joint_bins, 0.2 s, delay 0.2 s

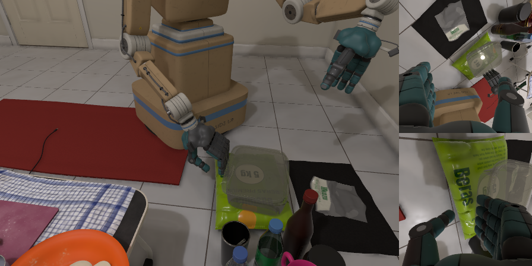R joints 12 13 79 35 -49 -47, 505 -236 128, 39 30 -87, 69 53 49, 50, tips 0 -40 180, 43 36 183, 14 36 183, -14 36 183, -43 36 183. L joints 62 17 66 38 -108 119, 684 133 427, -11 -34 -94, 22 -93 31, 156, tips 0 97 180, 43 -93 183, 14 -93 183, -14 -93 183, -43 -93 183. Torso joints 105. Camera 1067 -721 788, -66 49 -57, 60 80 0

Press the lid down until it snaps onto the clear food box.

128 128 132 125 124 131 82 128 128 128 128 128 128 128 128 128 128 128 128 128 128 128 128 128 128 128 128 128 255 128 128 128 128 128 128 128 128 128 128 128 128 128 128 128 128
